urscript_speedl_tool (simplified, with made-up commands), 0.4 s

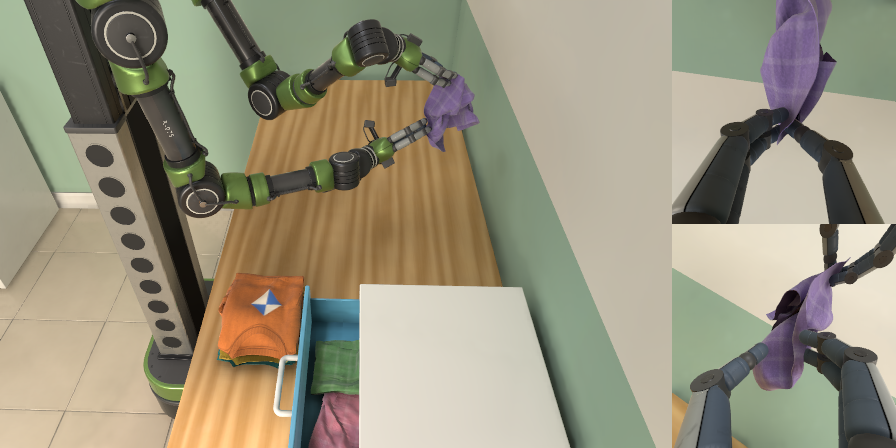R 209 699 1123, 88 -39 26, -2 -58 -82, 34, tips 0 -26 146, 12 25 147, -12 25 146. L 253 557 1116, 87 50 2, -3 2 100, 0, tips 0 7 147, 12 -3 147, -12 -5 148. Base. Camera 1765, -1 67 74, 100 1 0

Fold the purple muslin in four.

right: speedl(in_tool([0.001, 0.000, -0.007, 0.00, 0.00, 0.00]), a=5)
right: rq_move(185)
right: set_thumb([0.000, 0.000, 0.000])
right: set_index([0.000, 0.000, 0.000])
right: set_middle([0.000, 0.000, 0.000])
left: speedl(in_tool([0.000, 0.000, 0.000, 0.00, 0.00, 0.00]), a=5)
left: rq_move(255)
left: set_thumb([0.000, 0.000, 0.000])
left: set_index([0.000, 0.000, 0.000])
left: set_middle([0.000, 0.000, 0.000])
set_base([0.000, 0.000, 0.000])
